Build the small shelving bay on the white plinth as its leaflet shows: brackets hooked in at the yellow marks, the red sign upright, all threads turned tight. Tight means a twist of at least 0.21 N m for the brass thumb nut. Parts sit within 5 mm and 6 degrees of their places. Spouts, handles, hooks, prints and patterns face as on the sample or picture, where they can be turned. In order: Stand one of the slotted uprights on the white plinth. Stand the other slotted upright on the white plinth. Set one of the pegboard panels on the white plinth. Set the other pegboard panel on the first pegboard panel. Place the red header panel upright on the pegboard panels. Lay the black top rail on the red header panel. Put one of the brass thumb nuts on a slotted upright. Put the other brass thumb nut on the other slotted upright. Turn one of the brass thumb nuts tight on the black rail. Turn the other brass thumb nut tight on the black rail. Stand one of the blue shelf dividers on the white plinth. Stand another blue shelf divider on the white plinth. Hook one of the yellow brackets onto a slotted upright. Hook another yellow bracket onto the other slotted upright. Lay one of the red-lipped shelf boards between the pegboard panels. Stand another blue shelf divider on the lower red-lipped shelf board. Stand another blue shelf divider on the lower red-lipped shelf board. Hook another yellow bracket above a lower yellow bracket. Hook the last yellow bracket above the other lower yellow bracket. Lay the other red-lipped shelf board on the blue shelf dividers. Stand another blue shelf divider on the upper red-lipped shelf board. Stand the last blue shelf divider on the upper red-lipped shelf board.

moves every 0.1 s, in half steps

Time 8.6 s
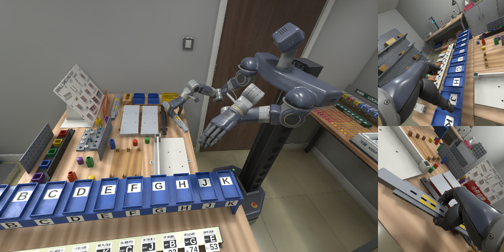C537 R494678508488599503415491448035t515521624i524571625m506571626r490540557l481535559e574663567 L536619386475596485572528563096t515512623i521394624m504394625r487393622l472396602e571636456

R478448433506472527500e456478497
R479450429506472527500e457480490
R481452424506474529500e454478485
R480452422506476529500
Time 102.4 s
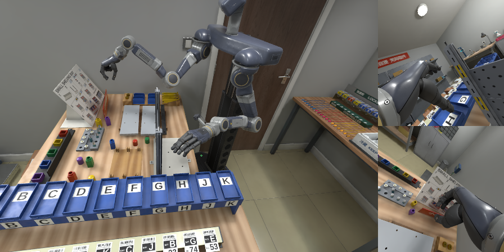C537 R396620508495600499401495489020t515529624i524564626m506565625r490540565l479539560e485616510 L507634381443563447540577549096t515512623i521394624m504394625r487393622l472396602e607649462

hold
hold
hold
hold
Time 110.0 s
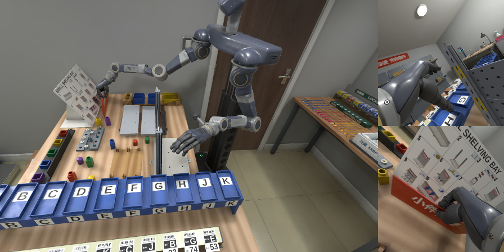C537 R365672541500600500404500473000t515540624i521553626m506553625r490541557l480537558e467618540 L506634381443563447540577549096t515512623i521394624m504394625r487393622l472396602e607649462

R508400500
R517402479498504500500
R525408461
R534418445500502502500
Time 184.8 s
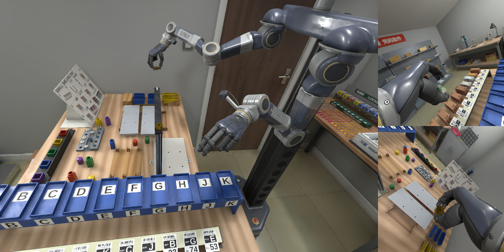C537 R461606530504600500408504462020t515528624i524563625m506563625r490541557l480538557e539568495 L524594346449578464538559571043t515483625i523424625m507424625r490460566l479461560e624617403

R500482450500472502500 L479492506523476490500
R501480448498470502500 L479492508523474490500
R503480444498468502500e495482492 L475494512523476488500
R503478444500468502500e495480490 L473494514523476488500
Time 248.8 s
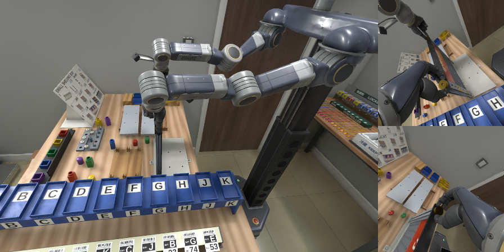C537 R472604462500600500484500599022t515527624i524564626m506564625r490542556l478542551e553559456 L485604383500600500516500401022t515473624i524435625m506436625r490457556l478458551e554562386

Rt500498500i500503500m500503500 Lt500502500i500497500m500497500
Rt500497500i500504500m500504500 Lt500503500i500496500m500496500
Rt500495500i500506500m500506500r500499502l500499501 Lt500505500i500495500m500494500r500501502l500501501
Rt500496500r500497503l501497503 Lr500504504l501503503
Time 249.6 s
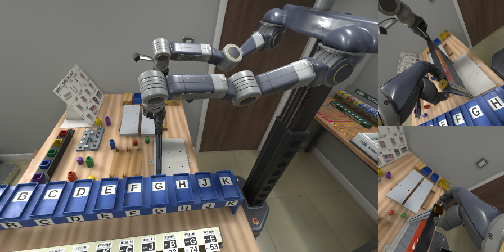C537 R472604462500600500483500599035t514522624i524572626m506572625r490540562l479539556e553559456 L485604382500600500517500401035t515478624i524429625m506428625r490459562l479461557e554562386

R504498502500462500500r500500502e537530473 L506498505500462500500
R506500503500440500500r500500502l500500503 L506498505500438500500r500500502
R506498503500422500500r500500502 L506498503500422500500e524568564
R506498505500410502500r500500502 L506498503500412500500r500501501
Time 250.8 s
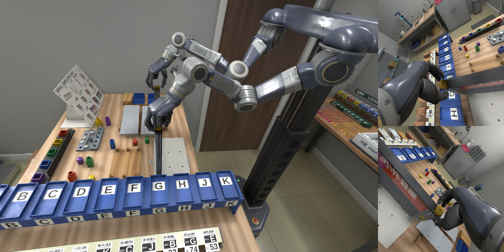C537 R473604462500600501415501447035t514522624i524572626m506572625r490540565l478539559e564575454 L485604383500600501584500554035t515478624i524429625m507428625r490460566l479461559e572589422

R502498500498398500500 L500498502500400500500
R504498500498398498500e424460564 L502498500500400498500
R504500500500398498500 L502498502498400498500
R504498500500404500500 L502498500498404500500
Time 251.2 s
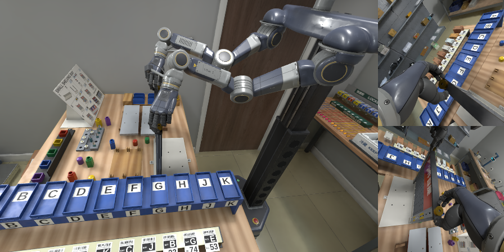C537 R472604462500600501475501403035t514522624i524572626m506572625r490540565l478539559e549568467 L485604383500600500525500597035t515478624i524429625m507428625r490460566l479461559e566581425

R506498503500420500500 L502496498498420500500
R508498501500442500500 L504496498500442500500
R508498501500470500500 L506496499500470502500
hold
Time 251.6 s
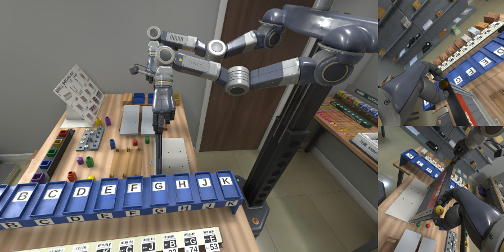C537 R472604462499600501511501401035t514522624i524572626m506572625r490540565l478539559e541561478 L485604383500600500489500599035t515478624i524429625m507428625r490460566l479461559e559571422

hold
hold
hold
hold
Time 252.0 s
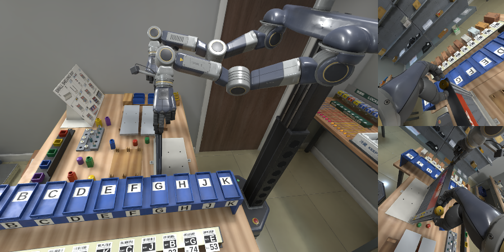C537 R473604462499600501510501401035t514522624i524572626m506572625r490540565l478539559e541561478 L485604383500600500490500599035t515478624i524429625m507428625r490460566l479461559e559571422

R500500498 L500502498
R502500496 L500502496
L502500498502498500500
hold
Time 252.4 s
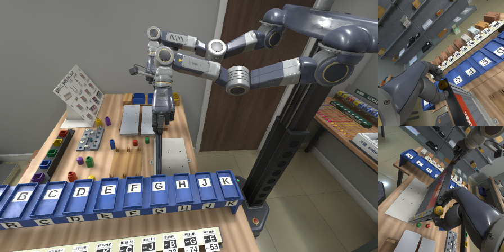C537 R472605462499600501510501401035t514522624i524572626m506572625r490540565l478539559e541561478 L485604383500600500489500599035t515478624i524429625m507428625r490460566l479461559e559570422

L504498498500500500500
Rt501501500i499498500m500499500 Lt500499500i500502500m500502500
R504498500t501505500i499494500m500495500 Lt500495500i500505500m500505500
hold
Ri500494500m500495500 Lt500496500i500505500m500505500
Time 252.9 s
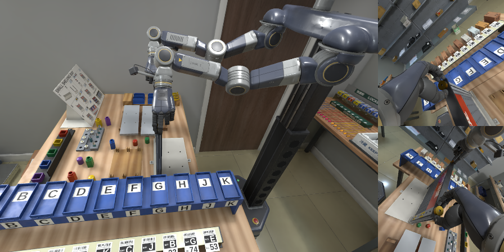C537 R472605462500600501510501401026t515526624i523566626m506568625r490540565l478539559e541561478 L485604383500600500489500599027t515474624i524433625m507432625r490460566l479461559e559570421

Rt500503500i500494500m500495500 Lt500496500i500505500m500505500
Rt500503500i500494500m500495500 Lt500496500i500505500m500505500
Rt500499500i500499499m500495500 Lt500501500i500505500m500501500
Rt500501500i500497499m500499500 Lt500498499i499501499m500502499
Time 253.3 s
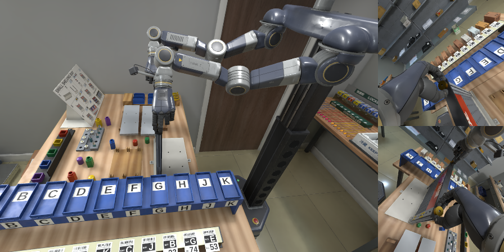C537 R472604462499600501510501401023t515525625i524564626m506563626r490540565l478539559e541561478 L485604383500600500489500599023t515474625i524438626m507435626r490460566l479461559e559570421

Rt501514497i499492498m500495498r500500499l501500499 Lt501485496i499506498m499507497r500500498l500499499
Rt502525493i498487497m500491496r500500497l501500497 Lt502475492i498509496m499511495r500500497l500500497
Lt502477493
Rt502523493i498486496m499490496r500500497 Li498510497r500500497l501500497
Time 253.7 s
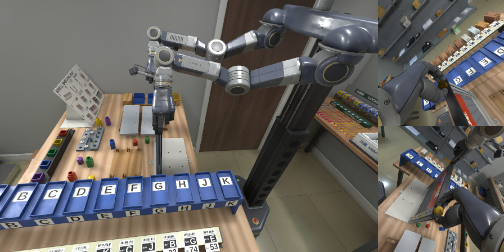C537 R472604462500600501510501401020t515528624i524562626m506563625r490540563l479539556e541561478 L485605383500600500489500599020t515471624i524438625m506436625r490460563l479461557e559570421

Rr500500497l501500498 Lm500511496r500500497
Rl501501498 Lt502478493l501499498
Rr500500497l500501498 Li499511497r500500497l500500498
R504498500500516500500r500500497l500500498 L504498500500516500500
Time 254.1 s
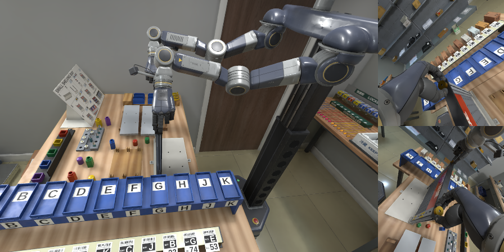C537 R472604462500600501509501400019t514528624i525561626m505562625r491540560l479540554e541561478 L484604383500600500491500600020t515471624i524438625m507436625r490460560l479461554e559570421

R504498500500538500500 L504498500500538500500t502477492m499512495r500499497l500500498
R504498498500562500500t504523492r499501498l500501498e537532447 L506498501500562500500t501478493l500499498e534548523
R504498498500580500500 L506498501500580500500
R506500499500588500500t505526491i497486495m500489495 L506498499500588500500t500479493r499499498l500499499
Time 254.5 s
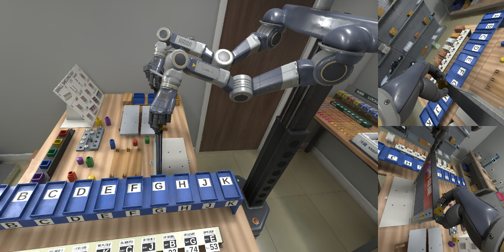C537 R472604462500600500460500408019t514528624i525561626m505562625r490541557l479541552e549568467 L485604383500600501539499592019t516471624i525439625m506436625r491459557l479460552e566580426

R504500498500588500500t505528489i497485494m500487494r500501499l500501499e559534441 L504498498500590500500t500476491i497511496m500513495l500499499
R502498500502590500500t506531488i496483493m500486493 L502498498500590500500t500473489i497513495m500514494r499499499
R502498500502590500500r500501499 L502498498500590500500t500471489i497514495m500515494r500498499l500499499
R502498500500580502500r500502499e552516462 L502498498500580502500
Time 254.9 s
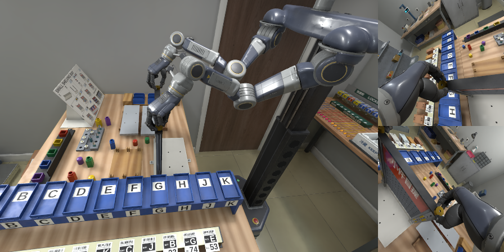C537 R472605462500600500412500452019t512528624i524561626m506563625r490542556l478542551e562575455 L485604383501600500588499548018t518471624i524439625m506437625r490457556l478458551e571588424

R504498500500564502500 L502498496500566502500m500514494
R504498500502540500500t509532487m499485493 L504498498500542500500t497471488
L504498498500516500500
R502498502500504500500t512531488m499483493
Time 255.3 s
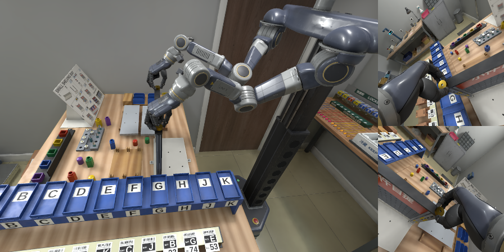C537 R472605461500600500403500475018t513529624i524560625m505564625r490543556l478542551e568576451 L485604383500600500597500525018t520471624i524438625m506438625r490457556l478458551e571589420

L502498500500500500500t493471488
Rt506527490i498486495m500485493 Lt497475490i498513495m500511495
Rt501513496i499494498m500493497 Lt497488497i499506498m500505498
Rt498500500i500501500m500501500 Lt500501500i500499500m500499500
Rt498498500i499502500m500502500 Lt500502500i500498500m500498500
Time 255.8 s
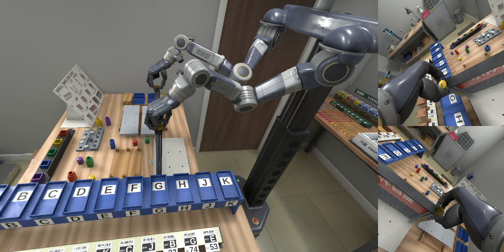C537 R472604461500600500403500475020t516528624i524561626m505565626r490543556l478542551e568577451 L485604383500600500597500525020t521472624i524437625m506437625r490457556l478458551e571589420

Rt499497500i499503500m500503500 Lt499502500i500497500m500497500
Rt500496500i499503500m500503500 Lt499503500i500496500m500496500
Rt500493500i500510500m500507500r500499502l500499501 Lt497506500i499492500m500493500r500501502l500501501
Rt500496500i500510499m501504500r500498506l500499503 Lt495507500r500502506l501502505
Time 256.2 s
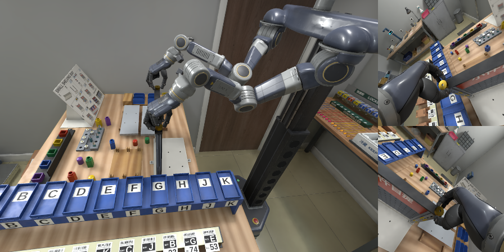C537 R472604462500600500403500475029t515523624i523566626m505569626r490543556l478542551e568576451 L485604383500600500597500525028t520476624i524432626m506432625r490457556l478458551e571589420

Ri500507499r500499505l500499503 Lt495503500r500502504l500502504
Ri500501500r500499503l501498506 Li500499500r500503504l501501506
Rr500500502 Lr500502504
Rr500500502 Lt499499500l501500504
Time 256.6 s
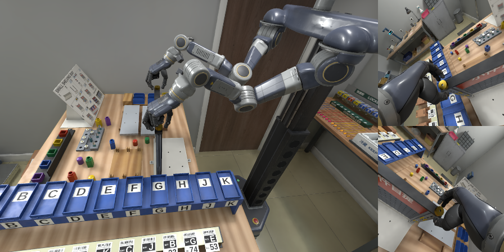C537 R472604462500600500403500475036t515521624i523573625m506572626r490541561l479539557e568576451 L485604383500600500597500525036t516479624i524428626m506428625r490460562l479461557e570589420

Rr500500502l500500502 Ll500500502
R502498502500486500500r500500502 L504498500500486500500r500500502
R502498502500468500500r500500502l500500501 L504498500500468500500
R502498502500450500500r500500502 L502498502500450500500r500499501
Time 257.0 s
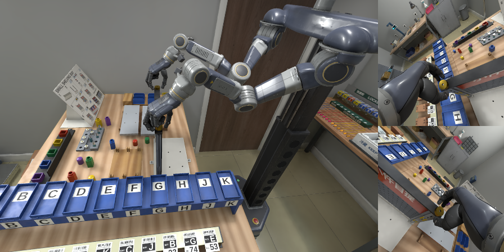C537 R472604461500600501407500464036t515521624i523572626m506572626r490541564l479539559e566576453 L485604382500600500593500536035t515478624i524428626m506428625r490461565l478461559e571589421

R502500502500436500500e455482528 L502498504500436500500r500499501
R502500504500438500500r500499501 L502498502500438500500
R502498502498448500500 L502498502500448500500
R504498500500468500500 L502498500500468500500
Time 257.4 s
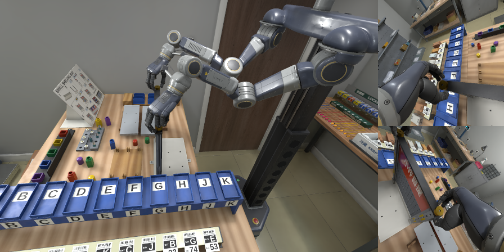C537 R472605462500600500431500428036t515521624i523572626m506572626r490540566l479539559e558573459 L485604383500600500569500572035t515478624i524428626m506428625r490460566l478461559e570587425

R504498500500488500500 L504498500500488500500
L504498498
hold
R504498500500500500500
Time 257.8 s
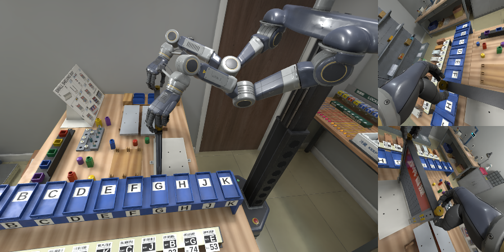C537 R472604462500600501435500424036t515521624i523572626m506572626r490540566l479539559e557573460 L485604383500600500565500576035t515478624i524428626m506428625r490460566l478461559e570586425

hold
Rt500505500i500494500m500494500 Lt500495500i500505500m500505500
hold
Ri500494499m500494499 Lt500495500i500506500m500505500
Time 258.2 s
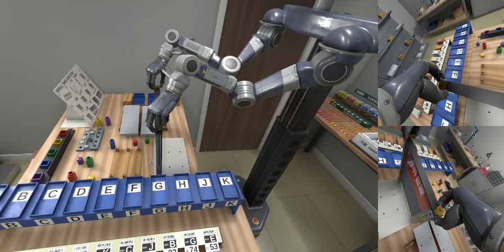C537 R472604462500600501435500424028t515525624i523568626m506567626r490540566l479539559e557573460 L485604383500600500565500576028t515475624i524432626m506432625r490460566l478461559e570586425

Rt500504500i500494499m500494499 Lt500496500i500506500m500505500
Ri500495500m500494500 Lt500501500i500506500m500505500
Rt500499500i500499500m500499500 Lt500501500i500506500m500505500
Rt501509498i499498499m500496498 Lt500496499i500502499m500501499
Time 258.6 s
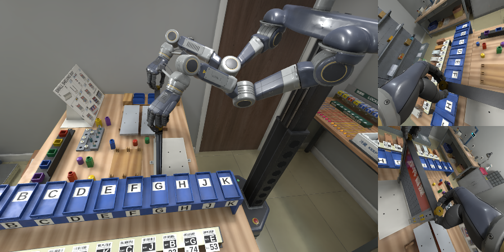C537 R472604462500600501435500424023t515525625i524564626m506564626r490540566l479539559e557573460 L485604383500600500566500576024t515476625i524437626m506437626r490460566l478461559e570586425

Rt502523493i499492497m499491495r500500497l500501498 Lt502480495i499506497m500505497r500500498l501500499
Rt504535486i498486494m499485492l501500497 Lt503468488i498512495m499511494r500500497l501500497
Ri498485494m499484492r500500497l501501497 Lt504464485i497517494m499515493
Ri498484494m500483492r500500497l501501498 Lt504466486i497517494m499516493r500500497
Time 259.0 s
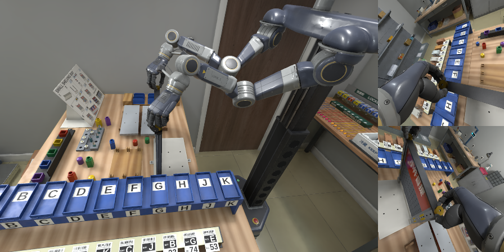C537 R472605462500600501435500424019t516529624i524563624m505564625r490540563l479539557e557573460 L485604383500600501566500575019t514471624i524437625m506437625r490460563l479461557e570586425

Rt502532487r500500497l500500498 Lr500500497l500500498
Rr500500497l500500498 Ll500500498
Rr500500497l500500498 Lt505467486r500500497l500499498
R502498500500502500500t501528489i497487496m499485494l500501498
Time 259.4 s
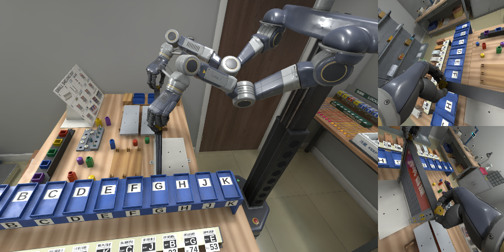C537 R472605462500600501435500424019t516529624i525562624m507564625r491540559l479540554e557573460 L485604383500600500566500575019t514471624i524438625m506437625r490460560l479460554e570586425

R502498500500508500500t501523492i497490497m499487495r500501497l500501498 L504498498500506500500r500499497l500499498
R504498500500514500500l500501498 L504498498500514500500e500498502
R504498498500520500500 L504498498500522500500
R504498498500524500500r499501499l500501499 L504498498500524500500i496517493r499499499l500499498
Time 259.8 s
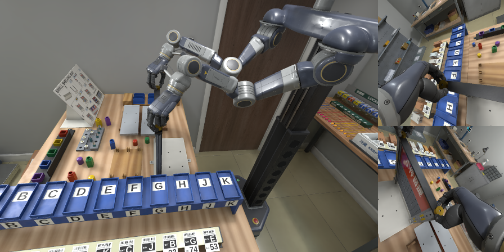C537 R472604462500600500428500431020t514529624i524563625m506564625r491541557l478541552e559573458 L485604383500600500573500569018t516471624i524438625m505438625r490459558l479459553e571587426

R504498498500526500500 L504498498500526500500
R504498498500526502500t504525491i498489496m499486494r499502499 L504498498500526500500
R504498498500526502500t506527490i498488496m499485493e517504485 L504498498500526500500t501467486m500513494r500499499
R504498498500526500500t508531487i498487495m499483492 L504498498500526500500
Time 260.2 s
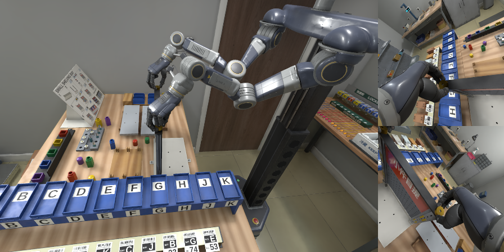C537 R473604461500600500416500446019t511529624i523562624m506564625r490542556l478542551e563575455 L485604382500600500585499553018t520471624i523437625m505439624r490458557l478458551e571588424

R502498500500526500500t510533486i498486495m499482491 L504498498500526502500t498467486i498519493r500499499
R502498500502528500500m499481491 L502498498500526502500
R504498498502528500500 L504498498500526500500t494468486
R504498498500526500500t513532486 L504498498500526500500
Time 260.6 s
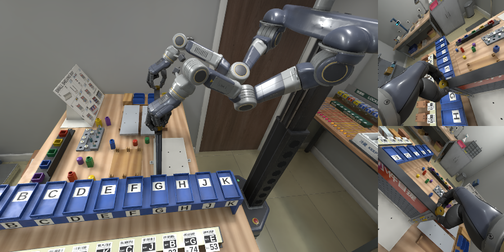C537 R473605461500600501407500464018t509530623i524560624m506564625r490543556l478542551e567576453 L485604382500600500593500536017t521470624i523436625m505440624r490458556l478458551e571589422

R504498500500522500500 L504498498500522500500
R504498500500516500500 L504498498500516500500t492468486r500499500
Rt515532486
hold
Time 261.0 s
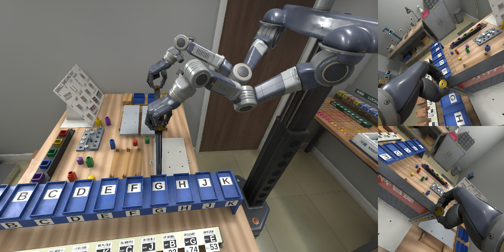C537 R473605461500600500403500475017t508530623i524560624m506565625r490543556l478542551e568577452 L485604382500600500597500525017t521470624i523436626m505440624r490457556l478458551e570589420

Rt517532486 Lt491468486
hold
Lt490468486
hold
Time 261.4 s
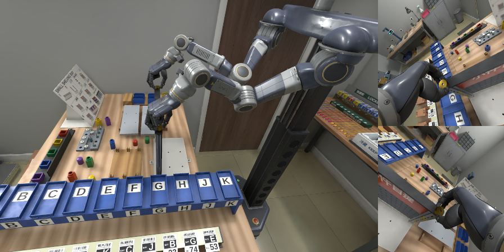C537 R473605461500600500403500474018t511530624i524561624m506564625r490543556l478542551e568577452 L485604382500600500597500525018t520470624i523436626m505439624r490457556l478458551e570589420

R504498498
R504496498t515533485i497486494 Lt490468486m501512494
hold
hold
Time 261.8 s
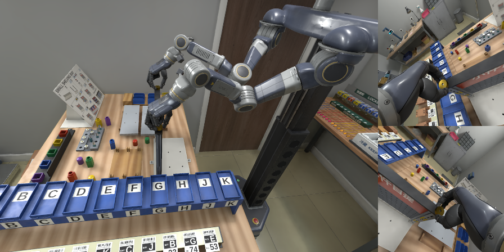C537 R473604461500600500403500474018t512530624i525561624m506564625r490543556l478542551e568577451 L485604382500600500597500525018t517471624i523436626m506439624r490457556l478458551e571589420

Rt510522493i497491497m500487495 Lt497479493i499513496m500508497
Rt502505499i499498499m500497499 Lt499495499i500503499m500502499
Rt500499500i500501500m500501500 Lt501501500i500499500m499499500
R504498498t500498500i500502500m500502500 Lt501502500i499497500m499498500
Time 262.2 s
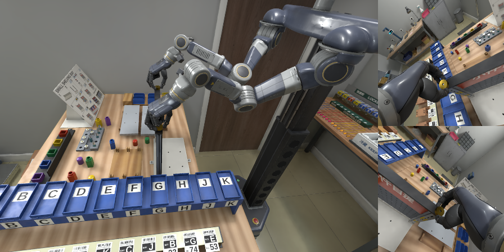C537 R473604461500600500403500475022t511528624i525562624m506566626r490543556l478542551e568577451 L485604382500600500597500525022t518473625i523434626m505438625r490457556l478458551e570589420

R504498498500502500500t501497500i500503500m500503500 Lt500503500i499497500m500497500
Rt501495499i500505500m500504499r500500501l500500501 Lt499504500i499495500m500494500r500501501l500500501
Rt502494500i500507500m500506499r500500503l501498503 Lt498506500i500494500m501492501r500502503l500502504
Ri500506501r500499504l501497504 Lt498504500i501496500r500503505l500501503
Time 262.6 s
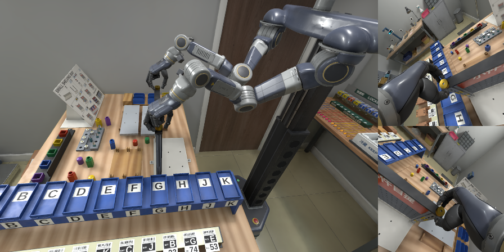C537 R473604461500600500403500475033t513522624i524568625m506572625r490542558l478541553e569577451 L485604382500600500597500525033t517478624i523429626m506431625r490458558l478459553e570589420

Rt502498501i499504501m500501500r500498507l500499504 Lt498502500r500501506l501502505
Rr500499504l500499502 L502498502t498500500r500501505l501500503
Rr500501503l500500502 Lr500500504l500500503
Rt501501500i500501500r500500502 Lm500499500l500500502
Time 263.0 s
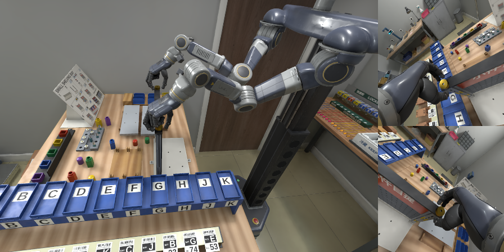C537 R473604461500600500403500475035t514521624i524571625m506572625r490541563l478540556e569577451 L485604382500600500597500525036t515479624i524428626m506429626r490460564l478460557e570589420

R502498502500494500500r500500502l501500502e494492499 L502498500500494500500r500500502
R502498502500478500500e483490507 L502498502500478500500l500500501
R502498504500460500500r500500502l500500502 L502498504500460500500l500500501
R501500506500442500500 L501500506500442500500
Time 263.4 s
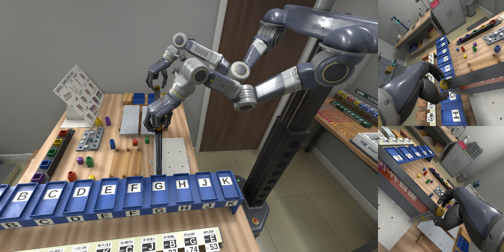C537 R473604461500600501411500455035t515522624i524572625m506572625r490541565l478539559e566576453 L485604382500600501589500545036t515479624i524428626m506428626r490460566l478460559e571589422

R499500506500434500500r500499501l500500501 L499498506498436500500
R499498506498442500500e455480532 L499498506498442500500
R502498504498456500500 L502498502500456500500
R504498500500478500500 L504498500500478500500l501501501
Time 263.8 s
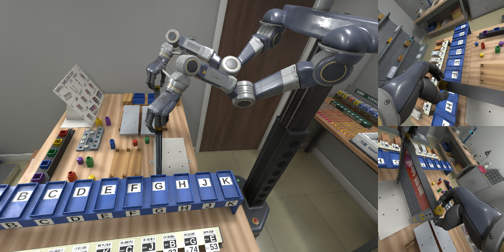C537 R472604462500600500434500425035t515522624i524572625m506572625r490540566l478539559e557573459 L485604383500600500566500575036t515479624i524428626m506428626r490460566l478460559e570586425

hold
hold
hold
hold
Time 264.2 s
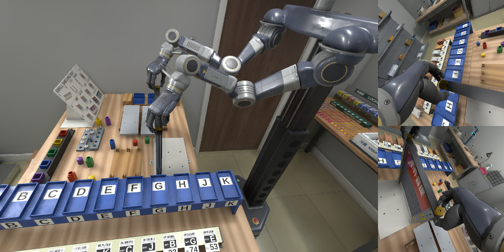C537 R473604462500600501435501424035t515522624i524572625m506572625r490540566l478539559e557572459 L485604382500600500565500576036t515479624i524428626m506428626r490460566l479461560e570586425

hold
R500500502
R500500502
hold
